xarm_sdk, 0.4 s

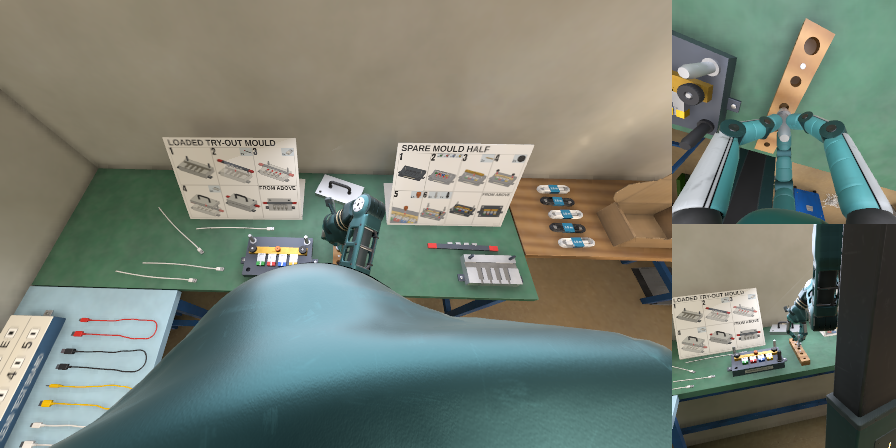R 417 -105 81, 0 0 -100, -39 -92 0, 7, tips 0 -11 151, 10 6 152, -11 6 151. Base. Camera 92 -15 861, 45 -11 -89, -24 -97 0
arm.set_servo_cartesian([417.4, -105.5, 81.2, 179.9, 0.2, -23.0])
arm.set_gripper_position(42)
arm.move_thumb(0.0, -11.3, 151.4)
arm.move_index(10.1, 5.9, 151.9)
arm.move_middle(-11.0, 6.4, 151.3)
base.move(0.0, 0.0, 0.0)

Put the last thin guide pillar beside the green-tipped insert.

arm.set_servo_cartesian([417.4, -105.0, 88.0, 179.9, 0.2, -23.0])
arm.set_gripper_position(114)
arm.move_thumb(0.0, 11.3, 136.6)
arm.move_index(-19.9, -11.1, 126.9)
arm.move_middle(17.8, -9.5, 128.5)
